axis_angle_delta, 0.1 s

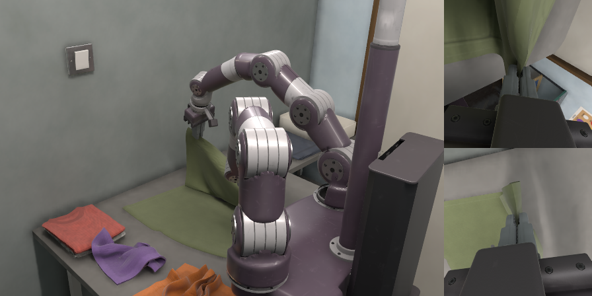R 630 -271 1014, 30 -24 -92, -19 -96 19, 6. L 255 -205 908, -23 -64 -74, -16 -72 67, 6. Base. Camera -349 848 1667, 55 -71 -43, -78 -62 2

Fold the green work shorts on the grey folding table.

right position: 0.2 0.8 -0.7; rotation: -0.93 0.36 0.05 0.5; gripper: 0.7
left position: 0.1 0.5 -0.4; rotation: -0.07 -0.64 0.76 0.3; gripper: 0.7
